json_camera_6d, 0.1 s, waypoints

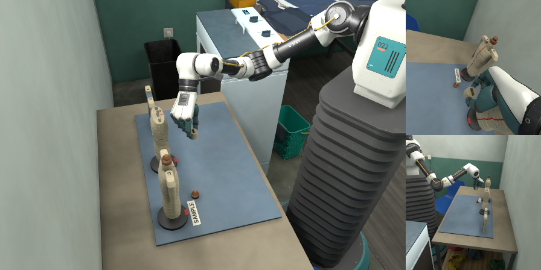R -33 -10 1114, 16 76 63, -36 64 -68, 14, tips 15 26 124, 15 66 125, 7 45 63, -10 43 56, -22 42 51. Base. Camera 979, 0 -73 -68
{"arm": {"position": [-0.033, -0.010, 1.114], "rotation": [0.919, 0.115, -0.377, -0.359, 0.636, -0.683], "gripper": 0.014, "thumb": [0.015, 0.026, 0.124], "index": [0.015, 0.066, 0.125], "middle": [0.007, 0.045, 0.063], "ring": [-0.010, 0.043, 0.056], "little": [-0.022, 0.042, 0.051]}, "base": [0.000, 0.000, 0.000]}

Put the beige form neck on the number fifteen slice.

{"arm": {"position": [-0.088, -0.065, 1.095], "rotation": [0.932, 0.089, -0.352, -0.323, 0.646, -0.692], "gripper": 0.000, "thumb": [0.016, 0.039, 0.121], "index": [0.017, 0.053, 0.122], "middle": [0.007, 0.045, 0.063], "ring": [-0.010, 0.044, 0.055], "little": [-0.021, 0.041, 0.053]}, "base": [0.000, -0.001, 0.000]}
